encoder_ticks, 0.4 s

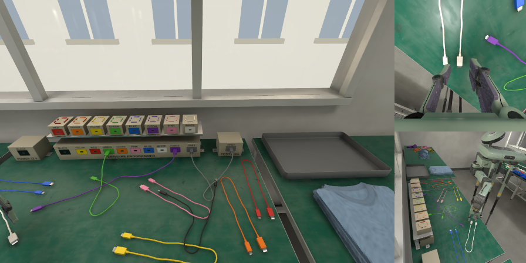R joints -95 96 87 39 -94 -106 166, 393 637 73, -5 -15 -99, 93 -36 1, 40. Torso joints 597. Base. Camera 243 22 568, 82 21 -54, 25 -97 0
971,3137,3034,2491,983,847,3935,40,597,0,0,2048

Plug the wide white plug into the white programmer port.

963,3130,3034,2513,991,858,3929,27,597,0,0,2048
